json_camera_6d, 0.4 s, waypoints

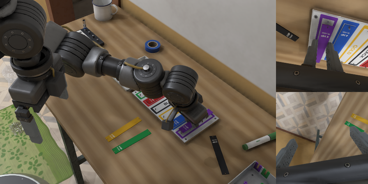R -180 45 614, 0 70 72, 26 -69 67, 110. L 160 87 897, 28 50 82, -61 -56 55, 19. Camera 746, 0 -70 -72
{"right": {"position": [-0.180, 0.045, 0.614], "rotation": [-0.966, -0.182, 0.183, 0.258, -0.694, 0.672], "gripper": 0.110}, "left": {"position": [0.160, 0.087, 0.897], "rotation": [-0.741, 0.655, -0.150, -0.611, -0.565, 0.554], "gripper": 0.019}}

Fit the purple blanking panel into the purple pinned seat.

{"right": {"position": [-0.180, 0.045, 0.615], "rotation": [-0.966, -0.182, 0.183, 0.258, -0.694, 0.672], "gripper": 0.110}, "left": {"position": [0.161, 0.093, 0.903], "rotation": [-0.740, 0.655, -0.149, -0.611, -0.564, 0.555], "gripper": 0.000}}
